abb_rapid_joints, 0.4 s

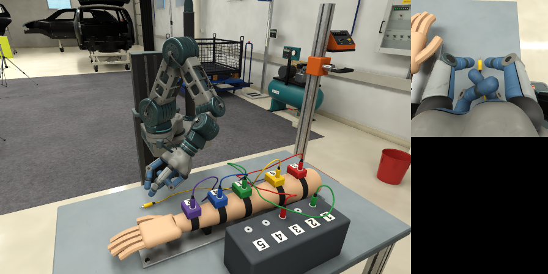R joints 32 -60 22 132 51 35 -136, 484 -189 53, 5 -70 -71, -73 46 -51, 0, tips 0 -28 157, 28 0 157, 0 -16 129, 24 0 98. Torso joints 536. Base. Camera 1150 -339 552, -81 40 -42, 44 90 1
MoveAbsJ [31.6,-60.4,21.9,132.5,51.2,34.8,-136.5], vmax, fine, tool0;
g_MoveTo 0.0;
Set_thumb [0.0,-28.0,157.3];
Set_index [28.0,0.0,157.4];
Set_middle [0.0,-15.9,128.9];
Set_ring [23.5,0.0,97.9];
Set_torso [535.6];
Set_base [0.0,0.0,0.0];

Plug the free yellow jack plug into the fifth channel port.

MoveAbsJ [33.9,-63.5,25.5,131.6,50.4,33.6,-135.0], vmax, fine, tool0;
Set_thumb [0.0,-28.2,157.4];
Set_index [28.1,0.0,157.4];
Set_middle [0.0,-17.9,126.6];
Set_ring [23.5,0.0,99.4];
